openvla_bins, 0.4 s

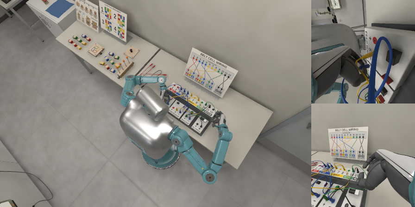R 434 95 1352, -41 -15 90, 69 -69 20, 9, tips 17 30 106, 18 64 108, 7 44 75. L 117 -1 1620, 69 67 28, 68 -73 8, 1, tips 17 -35 106, 18 -57 108, 6 -45 63. Base. Camera 2387, -13 -39 -91

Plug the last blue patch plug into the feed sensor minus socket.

128 128 128 128 128 128 23 128 128 128 128 128 128 128 128 128 128 127 130 111 99 119 1 128 128 128 128 128 128 128 128 128 128 128 128
